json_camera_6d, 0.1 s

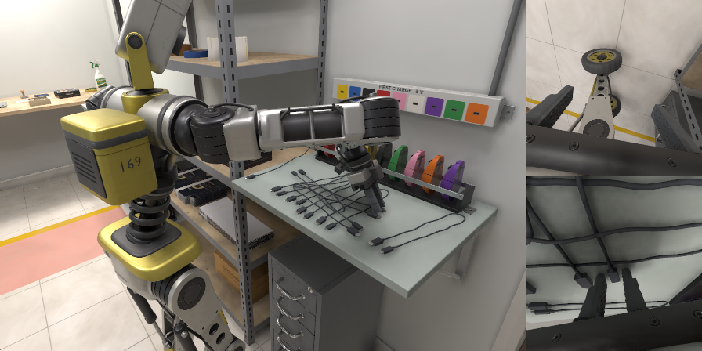R 329 86 892, 42 90 9, 62 -36 70, 23. L -430 376 1299, 12 99 6, 80 -13 58, 110. Base. Camera 1408, -3 -90 -43
{"right": {"position": [0.329, 0.086, 0.892], "rotation": [-0.661, 0.238, 0.711, 0.622, -0.356, 0.697], "gripper": 0.023}, "left": {"position": [-0.430, 0.376, 1.299], "rotation": [-0.582, 0.024, 0.813, 0.804, -0.133, 0.579], "gripper": 0.110}, "base": [0.000, 0.000, 0.000]}

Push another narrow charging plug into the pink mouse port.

{"right": {"position": [0.329, 0.088, 0.893], "rotation": [-0.664, 0.237, 0.710, 0.621, -0.354, 0.699], "gripper": 0.023}, "left": {"position": [-0.430, 0.376, 1.299], "rotation": [-0.582, 0.024, 0.813, 0.804, -0.133, 0.579], "gripper": 0.110}, "base": [0.000, 0.000, 0.000]}
